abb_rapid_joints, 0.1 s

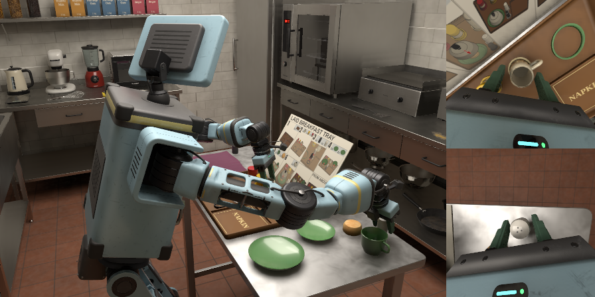R joints 86 29 -61 48 64 -65 0, 715 -322 33, 41 10 -91, 25 -97 1, 46. L joints 82 26 -68 102 64 -90 19, 492 62 67, 16 -18 -97, -75 -66 0, 62. Torso joints 473. Base. Camera -155 -1157 742, 33 87 -36, 93 -36 -3
T_ROB_R: MoveAbsJ [85.9,29.4,-61.4,48.5,64.2,-64.9,0.0], vmax, fine, tool0;
T_ROB_R: g_MoveTo 45.6;
T_ROB_L: MoveAbsJ [81.9,25.8,-68.2,101.7,64.1,-90.3,19.3], vmax, fine, tool0;
T_ROB_L: g_MoveTo 62.5;
Set_torso [472.9];
Set_base [0.0,0.0,0.0];

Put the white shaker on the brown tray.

T_ROB_R: MoveAbsJ [85.6,29.2,-61.2,48.3,64.0,-64.8,-0.1], vmax, fine, tool0;
T_ROB_R: g_MoveTo 26.9;
T_ROB_L: MoveAbsJ [84.2,29.5,-65.5,103.2,68.5,-93.4,17.7], vmax, fine, tool0;
T_ROB_L: g_MoveTo 59.5;
Set_torso [473.7];
Set_base [-0.1,0.2,0.0];
